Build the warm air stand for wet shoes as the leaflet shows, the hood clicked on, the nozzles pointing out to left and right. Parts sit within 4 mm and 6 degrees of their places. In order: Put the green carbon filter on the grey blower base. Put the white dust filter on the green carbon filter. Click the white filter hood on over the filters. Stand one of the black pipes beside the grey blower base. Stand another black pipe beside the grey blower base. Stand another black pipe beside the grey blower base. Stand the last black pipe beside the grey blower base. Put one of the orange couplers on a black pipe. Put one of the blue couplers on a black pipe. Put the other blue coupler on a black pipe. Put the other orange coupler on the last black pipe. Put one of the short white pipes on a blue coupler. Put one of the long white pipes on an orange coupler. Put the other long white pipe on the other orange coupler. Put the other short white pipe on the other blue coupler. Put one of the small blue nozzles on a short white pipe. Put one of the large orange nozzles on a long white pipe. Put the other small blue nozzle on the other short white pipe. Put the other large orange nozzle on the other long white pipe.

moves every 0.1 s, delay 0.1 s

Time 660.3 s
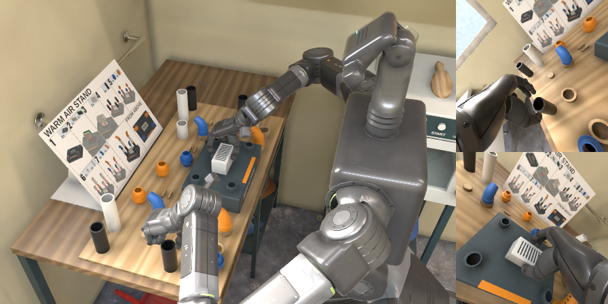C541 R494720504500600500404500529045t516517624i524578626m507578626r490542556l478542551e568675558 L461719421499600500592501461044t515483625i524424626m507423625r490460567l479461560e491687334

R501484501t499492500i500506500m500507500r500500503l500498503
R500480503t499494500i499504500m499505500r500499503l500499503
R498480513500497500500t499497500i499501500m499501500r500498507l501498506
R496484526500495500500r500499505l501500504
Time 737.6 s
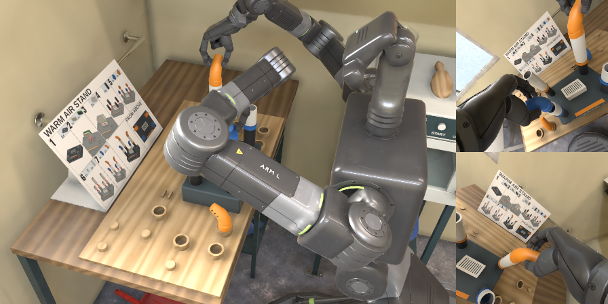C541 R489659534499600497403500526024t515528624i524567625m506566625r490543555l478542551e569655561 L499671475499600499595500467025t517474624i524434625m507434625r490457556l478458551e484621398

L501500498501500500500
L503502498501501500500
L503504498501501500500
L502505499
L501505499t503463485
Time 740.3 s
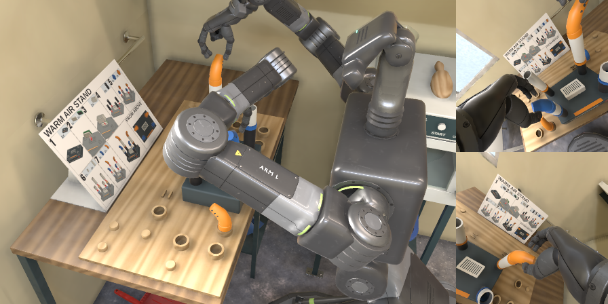C541 R489651534499600497403500526039t516520624i522575625m505573625r490542557l478541551e566652560 L500669475499600500594501465040t516481624i524426625m507426626r490458558l478459552e484621397

R479497495501491500500i501499500r500498506l501499506 L494488478500517500500m499499500l501502504e491502466
R472506494501486500500r500499505 L493499476500518500500r500501505l501502503e489508462
R469515497501483500500l501499504 L493508477500519500500r500500502
R471518499500482500500r500500502 L493513479500520500500r500500502l500500502
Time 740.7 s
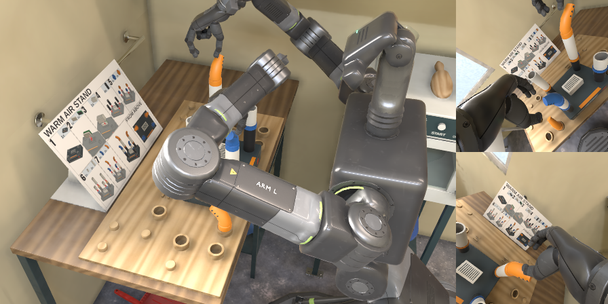C541 R480651532500600497401501512042t515518624i524575625m506575625r490540564l479539558e559651558 L497666466499600500583501444043t515482624i523425625m506424626r490460565l479462557e480622384

R474523501500481501500 L495517481500520500500
R478524503500481501500r500500501 L496519483500519500500
R482527506501480501500 L497521485500519500500l500499501
R485529508501480501500 L497522487500519500500
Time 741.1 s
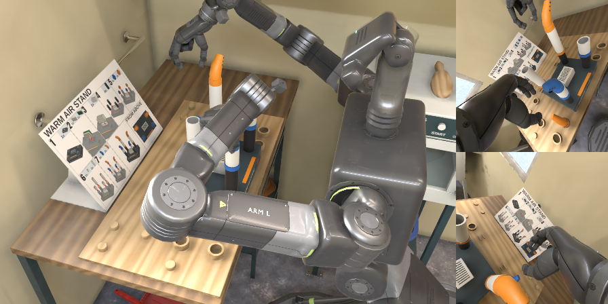C541 R469661533501600498401501485042t515518624i524575625m506575625r490540566l479539560e554656556 L495673459499600500564501424043t515482624i523425625m506424626r490460566l479462559e476631370

R489531510500481501500 L497523489500519499500
R494531513500481501500 L497524490500519499500
R498530515501481501500 L498524491500520500500
R501530516501481501500 L499525492500520500500
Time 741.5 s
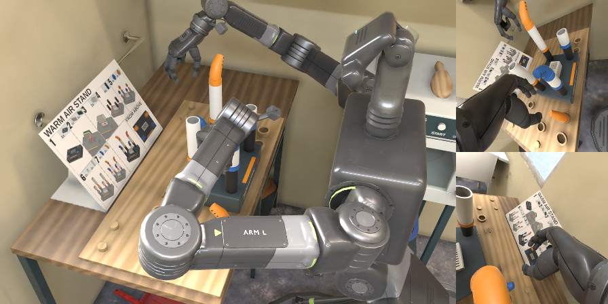C541 R465674538501600498409500458042t515518624i524575625m506575625r490540566l479539560e553662555 L493683455500600500541501409043t515482624i523425625m506424626r490460566l479461559e475642360

R504530516500481501500 L499525494500519500500
R506530516500481500500 L499525495500519500500e501518486
R508529516501481500500e499506499 L499524496500519500500
R509528516501481500500 L499525495500519500500
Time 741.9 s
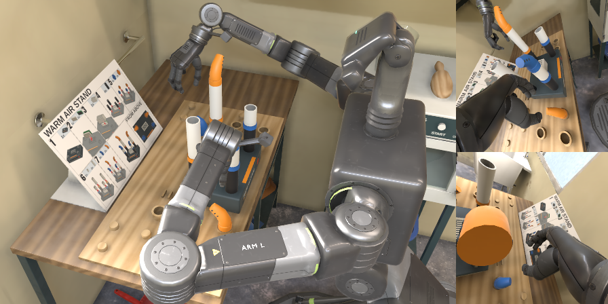C541 R466687545501600498423499436042t515518624i524575625m506575625r490540566l479539560e553668554 L493693453500600500515500401043t515482624i523425625m506424626r490460566l479461559e475651354

R510529516501480501500 L500525496501519500500
R510530514501480501500 L501526497500520500500
R510529513501481500500 L500525498500519500500
R510530513501481500500 L500525499500519500500
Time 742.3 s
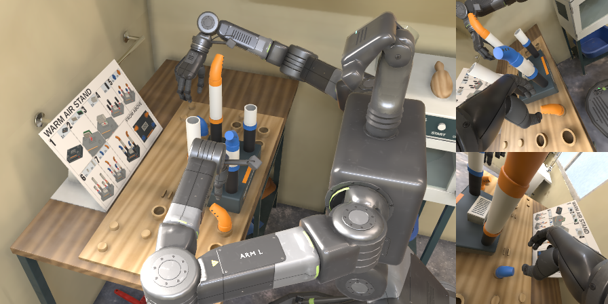C541 R470699552500600500444500417042t515518624i524575625m506575625r490540566l479539560e552670553 L493704453500600500487500401043t515482624i523425625m506424626r490460566l479461559e476659351

R510531512500481500500 L500525499500514500500
R509531509500482500500 L501523499500509500500
R506529506501488500500 L501517498
R504525503501493500500 L501509498
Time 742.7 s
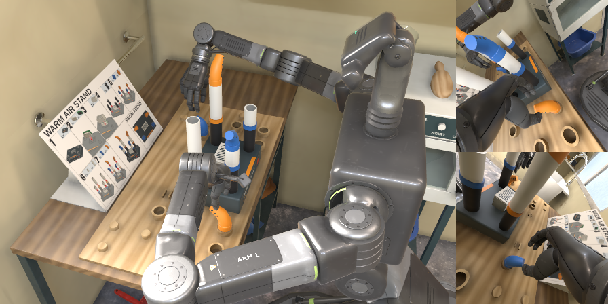C541 R473712557500600499467499406042t515518624i524575625m506575625r490540566l479539560e547673550 L493714453500600500470500405043t515482624i523425625m506424626r490460566l479461559e476665353

R502516501 L500503499
R501508499
hold
hold
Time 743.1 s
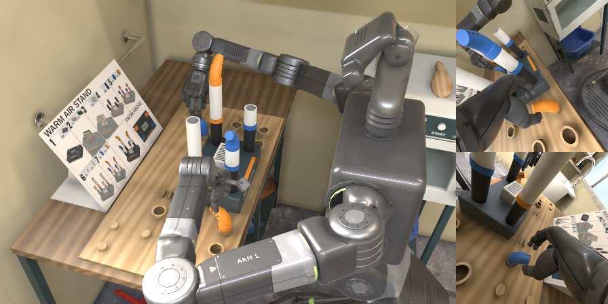C541 R474719558500600500470500405042t515518624i524575625m506575625r490540566l479539560e546675549 L492716453500600500470500405043t515482624i523425625m506424626r490460566l479461559e476667353

hold
R501501499501499500500 L501501499
R500505499500498500500 L501505499500499500500
R500512499500498500500 L501512498
R500516499 L501518498500499500500
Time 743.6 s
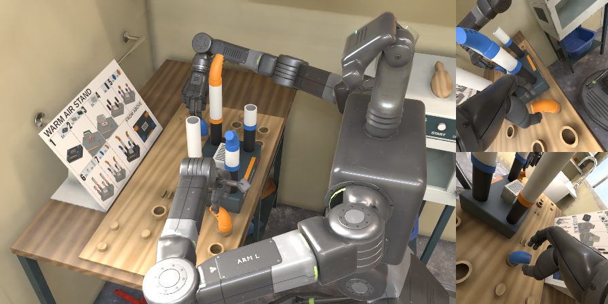C541 R474720558500600500472500404042t515518624i524575625m506575625r490540566l479539560e545675548 L493717453500600500471500404043t515482624i523425625m506424626r490460566l479461559e476667353

R501518499 L500520498500499500500e501507500
R501516499t500503500i500497500m500497500 L501517499t500497500i500503500m500504500
R501511499t500509500i500491500m500492500 L501511499t500492500i500508500m500509500
R500505498t500512500i500488500m500488500 L501506499t500488500i500512500m500513500
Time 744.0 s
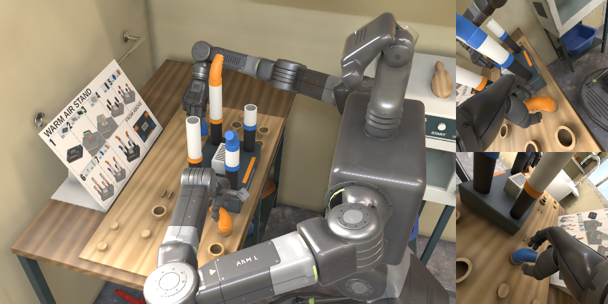C541 R474728558500600500472500404039t515520624i524573625m506573625r490540566l479539560e544678547 L493725452500600500472500404039t515481624i523427625m506427626r490460566l479461559e477670353

R501501498t500511500i500489500m500489500 L500502499t500489500i500511500m500508500
Rt500506499i499497499m500498499 Lt500501500i500501500m500502499
Rt502521493i498492497m500494496r500500498l500501498 Lt501486496i499506498m500507497r500500499l500500499
Rt504534486i498486494m499487493r500500497l501500497 Lt503472490i498513495m500513494r500500497l501500497
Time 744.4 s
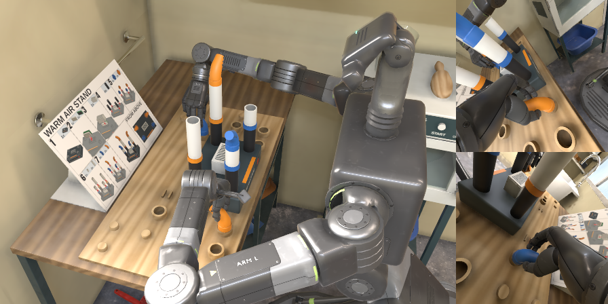C541 R474729558500600500472500404028t515525625i524567626m506567626r490540566l479539560e544678547 L493726453500600500472500404028t515476625i524433626m506434626r490460566l479461559e477671353

R500500499500499500500t504535485i498483494m499484493r500500497l501500497 Lt504462484i497519493m499518492
R500499499t504536484i497479493m499481492r500500497l501500497 Lt504464485r500500497l501499497
R501495499t504535485i497479493m500481492r500500497 L501496499t504463484i497520493m499519491r500500497
R501490499r500500497l500500498 L501490499r500500497l500500498
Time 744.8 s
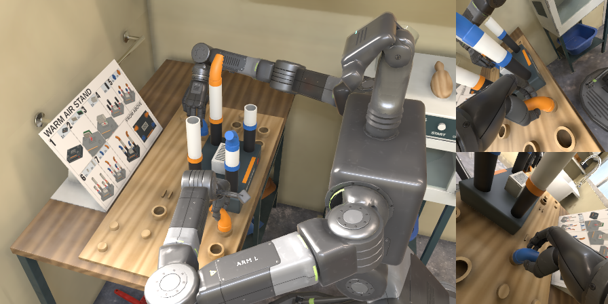C541 R474729558500600500473500404025t515528624i523568625m505567625r490540562l479539556e543678546 L493726453500600500472500404024t515473624i523433625m506435625r490460563l479460556e477671353

R501480499500501500500r500500497l500500498 L501479499500499500500r500500497l500500498
R501471499500503500500e506488507 L501469499500497500500
R504464499500508500500r500501498l500501498 L501464499501491500500r500499497l500499498
R508462500500513500500 L500462499501485500500
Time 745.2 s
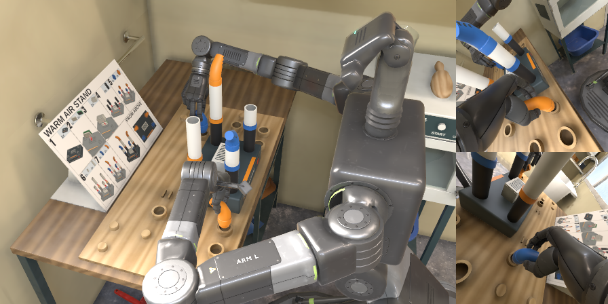C541 R474721558500600500470500405025t515527624i524567625m506567625r490540559l479539553e545676548 L493717453500600500475500403024t515473624i523434625m506435625r491460559l479460554e476668352

R511463501500517501500 L500463499500481500500
R514465502500518500500r499501499l500501499 L500463500500480499500m499519492r499499498l500499499
R517468503500519500500 L500464501500481499500
R519469503500519500500 L499464501500481499500e499474505
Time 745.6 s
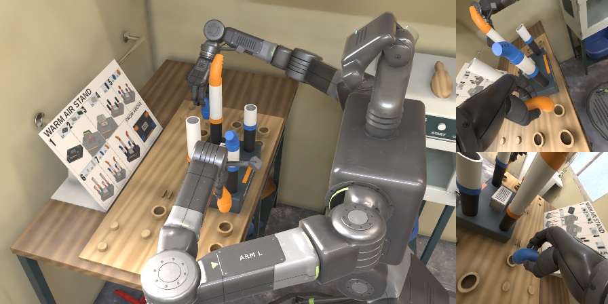C541 R478706559500600500449500414025t515527624i524567625m506567625r490541557l478541552e556673555 L493703453501600501500501400024t515473624i523434625m506435625r490459557l479459552e476660351

R521470502500519500500r500501499l500501499 L498465502500480500500r500498499l500500499
R523471501499518500500 L498464503501480500500
R524473500499518500500 L497465504501480500500
R525474499500519500500 L496465505500481500500
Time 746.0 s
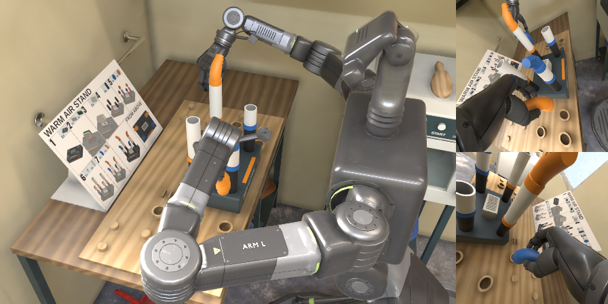C541 R487695560500600500428500431025t515527624i524567625m506567625r490542556l478542551e571670560 L492688454501600502528501404024t515473624i523434625m506435626r490457556l478459551e475650354

R526474498500519500500 L495465506500481499500
R527476496500518500500 L495466507500481499500
R527476493499519500500 L495466508500480500500
R527477490500519500500 L494467510500480500500
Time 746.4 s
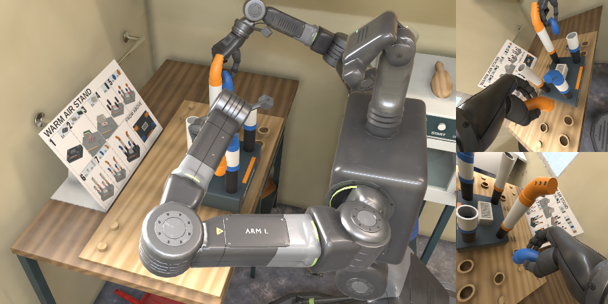C541 R497685560500600500412500452025t515527624i524567625m506567625r490542556l478542551e586665562 L489675457502600502553501415024t515473624i523434625m506435626r490457556l478459551e475640360

R526478486500519500500 L492467512500480500500e505471523
R524479482500518500500 L491469514500481500500e507471524
R522480478499519500500 L489470516501480500500
R519482475499519500500 L488472517501480500500
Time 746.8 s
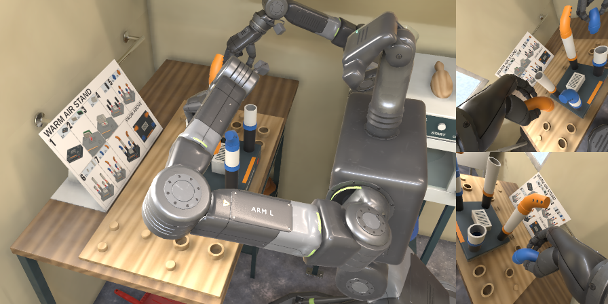C541 R508677554500600500403500477025t515527624i524567625m506567625r490542556l478542551e601658562 L486662463502600503574500433024t515473624i523434625m506435626r490457556l478459551e477629369

R516485471500519500500 L487475519500480500500
R512487469500518500500 L486478521500481500500
R509489467499518500500 L484482524500481500500
R506490465499519500500 L482486526501482500500
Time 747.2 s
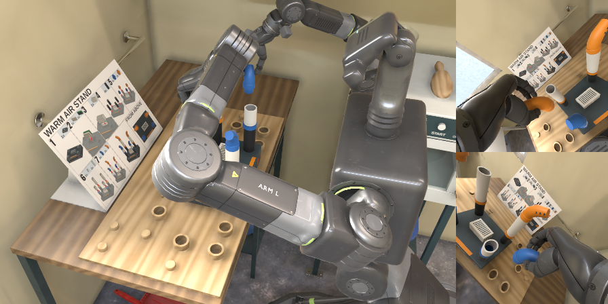C541 R514671543499600500400499503025t515527624i524567625m506567625r490542556l478542551e608654561 L480652472502600503590500456024t515473624i523434625m506435626r490457556l478459551e481620381

R503493464499518499500 L484494523501488500500
R501495464499515499500e466509506 L486500519500494501500
R500498469500510500500 L491504510500497501500
R499501476500505500500 L497504503
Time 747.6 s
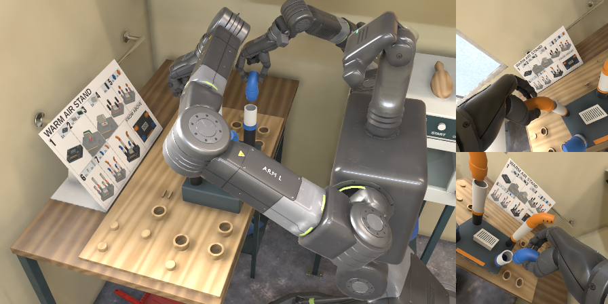C541 R516669529499600499403500526025t515527624i524567625m506567625r490542556l478542551e598657562 L474651481501600503596500470024t515473624i523434625m506435626r490457556l478459551e484618393

R500504485 L501503499501500500500
R500503494
R501502499
hold
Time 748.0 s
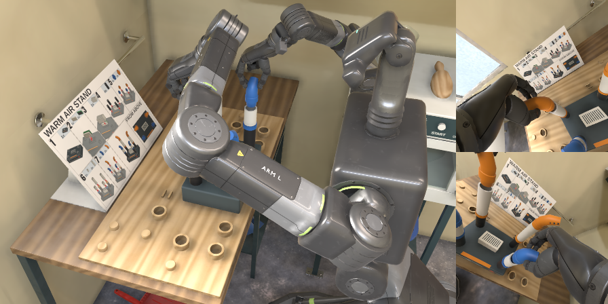C541 R515671524500600499404500529025t515527624i524567625m506567625r490542556l478542551e592658563 L474652481501600504596500471024t515473624i523434625m506435626r490457556l478459551e484618395

hold
hold
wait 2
R500500498 L500500499500501500500
R500502498501500501500 L500502499500503500500
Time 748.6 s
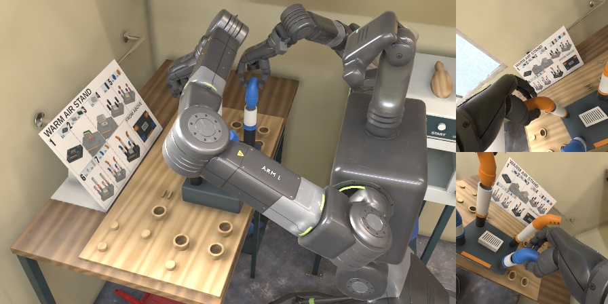C541 R515671525500600499404500529025t515527624i524567625m506567625r490542556l478542551e593658563 L474652482501600504596500471024t515473624i523434625m506435626r490457556l478459551e484618394

R500503498 L499504499500504500500
R500504499 L500505499
R500505499 L500505499
R500505499 L500505499
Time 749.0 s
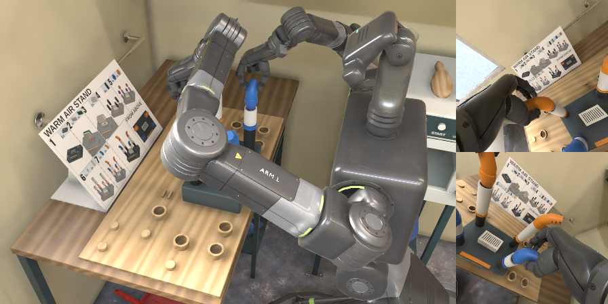C541 R515673524499600500404499529025t515527624i524567625m506567625r490542556l478542551e594659563 L473654482501600504594500467024t515473624i523434625m506435626r490457556l478459551e483620394

R501505498500500501500 L500505498
R501505498 L501505498
R500504498 L501505498
R500504499 L501505499
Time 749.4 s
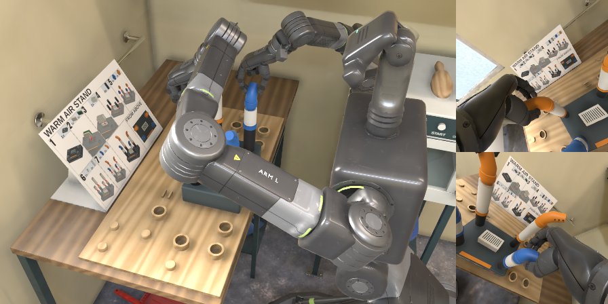C541 R515675524498600500404498529025t515527624i524567625m506567625r490542556l478542551e596658563 L473656482501600504594500467024t515473624i523434625m506435626r490457556l478459551e483621394

R500505499 L500505499
R500505499 L500505499e501499501
R501504499 L500504499
hold
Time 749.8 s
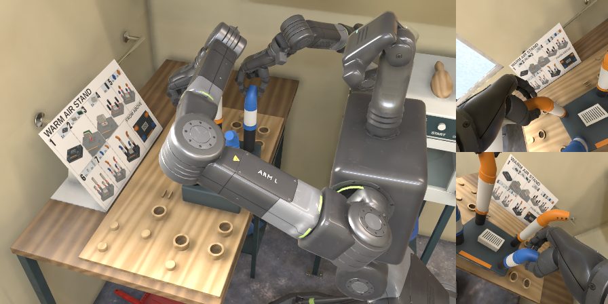C541 R515678524498600500404498529025t515527624i524567625m506567625r490542556l478542551e598658562 L473659482501600504594500467024t515473624i523434625m506435626r490457556l478459551e482622393

hold
hold
R499500499t503531488i497482494m500484494r500501500 L500500499499500500500t503469488i498518494m500516493
R500499499t501513496i499492498m500493498 L500499499t501486496i499508498m500507497
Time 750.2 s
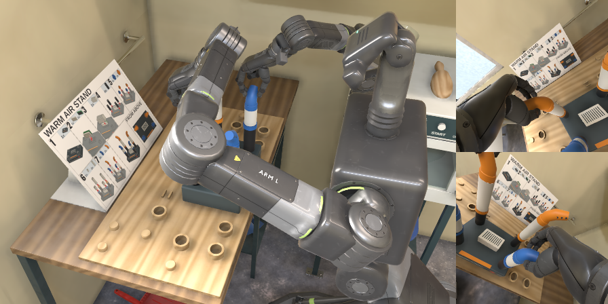C541 R515678524498600500404498529025t515527624i524567625m506567625r490542556l478542551e598658562 L473659482501600504594500467024t515473624i523433625m506435626r490457556l478459551e482621393

Rt500499500i500501500m499500500r500499500 Lt500501500i500499500m499500500
R500498498t500499500m500501500r500499500 L500498498m500499500
R500494498t500499500i500502500m500502500 L501495498t500501500i500498500m500498500
R500488498t500499500i500502500m500502500 L500491498
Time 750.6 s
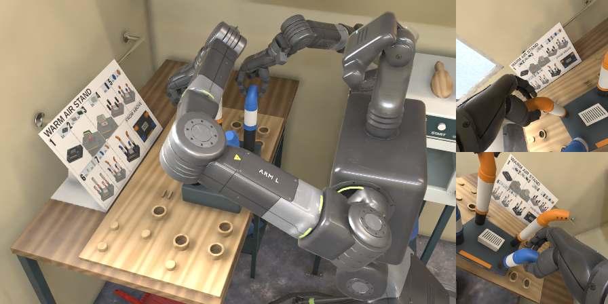C541 R515677524498600500404498529030t515524624i524569626m506569625r490542556l478542551e598659562 L473659482501600503594500467029t515476624i524432626m505433626r490457556l478459551e483621394

R500478499t500496500i500504500m500504500 L499483495t500502500i500497500m500497500
R499468499t500493500i500507500m500507500r500498503l500499501 L498476490t500507500i500492500m500491500r500501502l500501501
R493458501500502499500i500504500m500505500r500499506l501498505e462495501 L495469482t500512500i500487500m500487500r500502506l501502505
R485452504500503499500t500497500m500502500r500499505l500498504e455489500 L493467475t500515500i500484500m501484500r500502504l500501504
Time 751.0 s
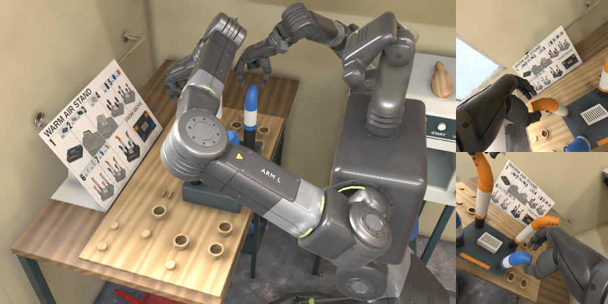C541 R515668525498600500404498529040t515519624i524575626m506575625r490540558l478541552e592659563 L473651479501600503594500467039t515480624i524426626m506427626r490458557l478459551e483619392

R473453507500504499500r500500503l500500504e456480498 L491466471t500513500i500487500m501486500r500503504l500500504
R465458511501504499500r500500502l500499504e461473495 L492469472i500493500r500502504l500501504
R460468514501504499500r500500502l501499504e470471494 L493475477l501501504
R459478516501504500500r500500502e476477494 L496481482
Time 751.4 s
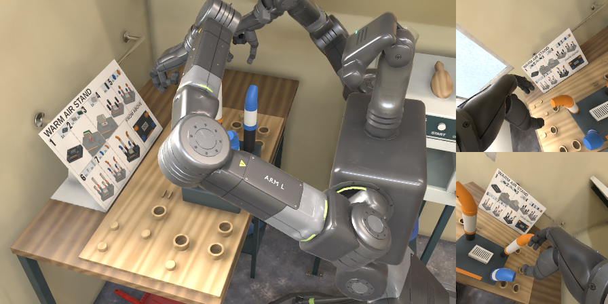C541 R505652528499600500406500533043t515518624i524575626m506576625r490540562l478540557e574651562 L470640470501600503594500467068t515494624i524411626m506411626r490461562l478460557e484614384

R465490515501504500500r500500502e481487495 L498487489r500499502
R474499510r500500502 L500493494
R486504505
R496505501500500501500 L501499498
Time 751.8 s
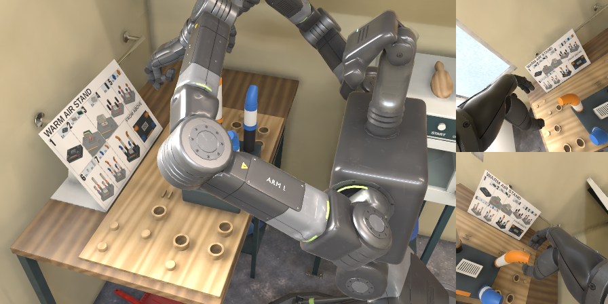C541 R490647534501600500407501538043t515518624i524575626m506576625r490540565l479539559e565645559 L468634465501600503594500467070t515496624i524411626m507410626r490460565l479461559e485612380

R501503499 L501499498
hold
hold
hold
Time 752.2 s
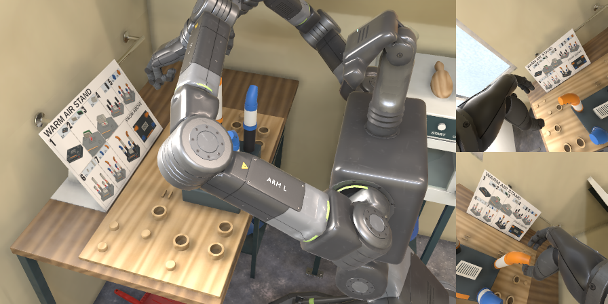C541 R490648534500600500407500538043t515518624i524575626m506576625r490540566l479539559e566646559 L468634465501600503594500467070t515496624i524411626m507410626r490460566l479461559e485612380

hold
hold
R501501498
R501505498
R500512499
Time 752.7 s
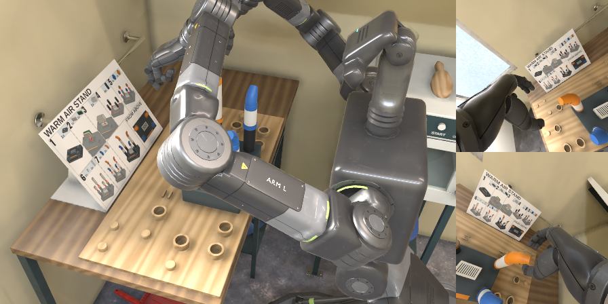C541 R490648534500600500407500538043t515518624i524575626m506576625r490540566l479539559e566646559 L468634465501600503594500467070t515496624i524411626m507410626r490460566l479461559e485612380

R500518499
R500519499
R501517499t500503500i500497500m501497500
R501511499t500508500i500491500m501491500
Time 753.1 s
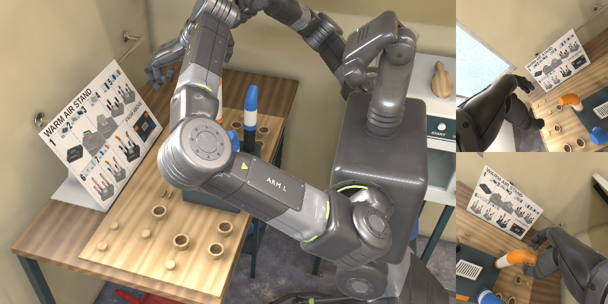C541 R489655534500600500407500538043t515518624i524575626m506576625r490540566l479539559e568649560 L468634465501600503594500467070t515496624i524411626m507410626r490460566l479461559e485612380

R501506498t500512500i500487500m500488500
Rt500511500i500489500m500489500
Rt500498500i499499500m500494500
Rt501508498i499494498m500497498
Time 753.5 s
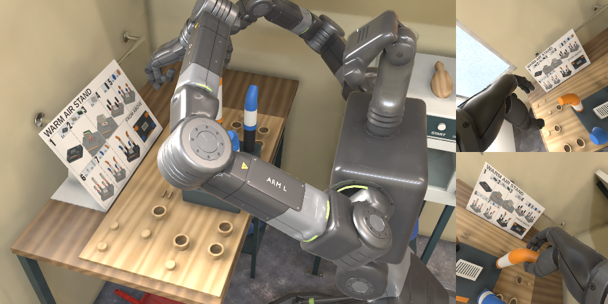C541 R489658534500600500407500538027t514524625i525567626m506565626r490540566l479539559e569651561 L468634465501600503594500467070t515496624i524411626m507410626r490460566l479461559e485612380

R501501499t503524493i498488496m499492495r500500498l500501498
Rt504537486i498482494m499486493r500500497l501500497
Rt505539484i497480493m499484493r500500497l501500497
R500499499500498500500i496479493m499483493r500500497l501500498
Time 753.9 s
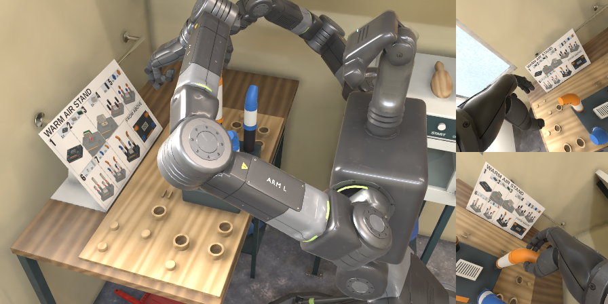C541 R489659534500600500407500538024t514525624i524566626m506564625r490540564l479539558e569651561 L468634465501600503594500467070t515496624i524411626m507410626r490460566l479461559e485612380

R500499499500495500500i496479492m499483492r500500497l500500498
R500499499500494500500r500500497l500500498
R500499499501494500500r500500497l500500498
R500498499501496500500
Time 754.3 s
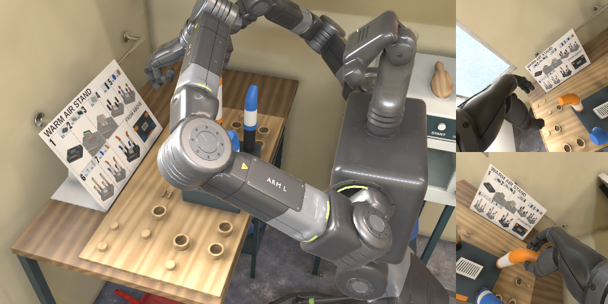C541 R489659534500600500406500534024t514526624i524566626m506564625r490540561l479539555e570651561 L468634465501600503594500467070t515496624i524411626m507410626r490460566l479461559e485612380

Rr500501498l500501498
R501499498
R501499498
Rt505536485r499501499l500501499
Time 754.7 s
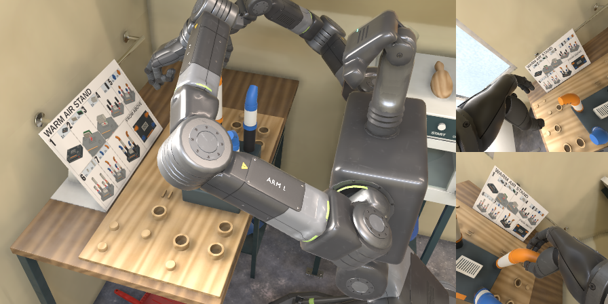C541 R489659534500600500404500530024t514526624i524566626m506564625r490541558l479540552e570651561 L468634465501600503594500467070t515496624i524411626m507410626r490460566l479461559e485612380

hold
hold
Rt502519495i498489497m500492497
Rt500501500i500500501m500499500r501500500
Rt500499500i500501500m500501500
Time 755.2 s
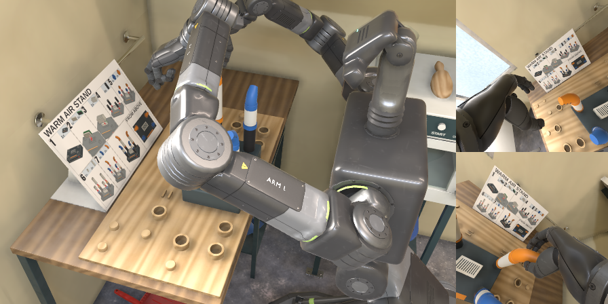C541 R489659534500600500404500530025t514525624i524566626m506564625r490541557l478541552e570651561 L468634465501600503594500467070t515496624i524411626m507410626r490460566l479461559e485612380

Rt500499500i500501500m500501500
Rt500499499i500502499m500502499
Rt500498499i500503499m500503499
Rt501493499i500508499m500509499r499499504l500500502
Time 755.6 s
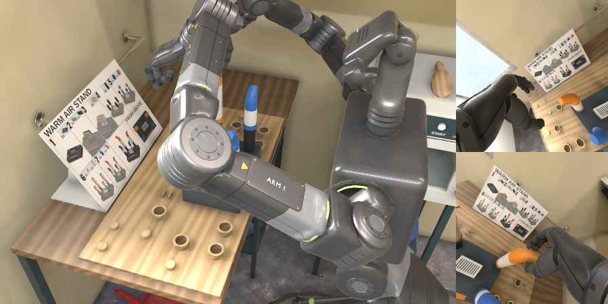C541 R489659534500600500404500530030t514523624i524568626m506566625r491541557l478541551e570651561 L468634465501600503594500467070t515496624i524411626m507410626r490460566l479461559e485612380

Rt501494500m500508500l500499503
Rt501497500
Rt500500501r500500505l501498504
hold
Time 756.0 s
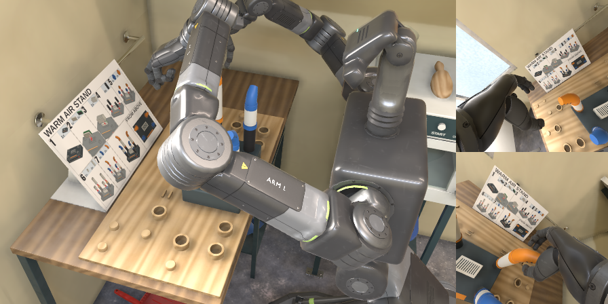C541 R489659534500600501404500530043t515517624i524576625m506575625r490540561l478540554e570651561 L468634465501600503594500467070t515496624i524411626m507410626r490460566l479461559e485612380

Ri499499500r500500504l501499503
R501496498l500500502
R501493498
R499487499t500495500i500506501m500506501l500500501
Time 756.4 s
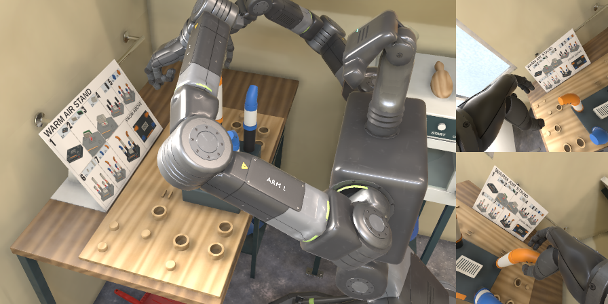C541 R489658534500600501404500530042t515518625i523575625m506575625r490540566l479539558e570651561 L468634465501600503594500467070t515496624i524411626m507410626r490460566l479461559e485612380

R497480500t500489500i500512501m500512501
R491473502t501487500i500513500m500513500
R482468504
R472468507t500496500e472481489 Le501500501
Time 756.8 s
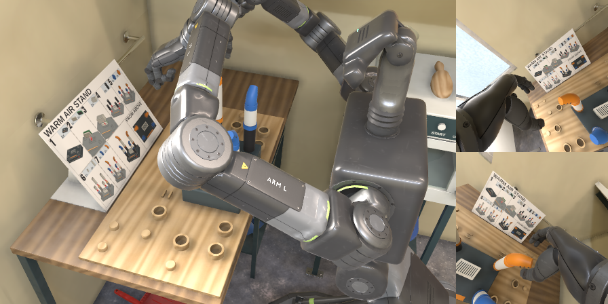C541 R487650535500600500404500530066t515507625i523588626m506587626r490540566l479539559e566648560 L468634465501600503594500467070t515496624i524411626m507410626r490460566l479461559e485612380

R465469509
R463473510
R465477510
R471483508
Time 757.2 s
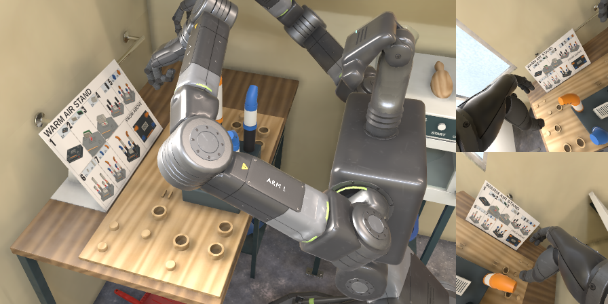C541 R472638539501600500404501529070t515504625i523589625m506589625r490540566l479539559e553640554 L468634465501600503594500467070t515496624i524411626m507410626r490460566l479461559e485612380

R477487506
R485491504
R491495502
R497497500500500501500
